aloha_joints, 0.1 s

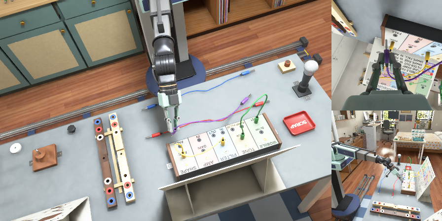R joints 12 86 86 92 -1 -41 -24, 829 -165 947, 69 -15 -71, -10 95 -30, 13. Torso joints 667. Base. Camera 1392 -210 1903, -56 3 -83, 26 96 -14
[0.206, 1.494, 0.086, 0.092, -0.012, -0.712, -0.421, 0.14, 0.667, 0.000, 0.000, 0.000]

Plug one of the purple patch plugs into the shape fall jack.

[0.233, 1.464, 0.086, 0.092, 0.192, -0.621, -0.436, 0.00, 0.667, 0.000, 0.000, 0.000]
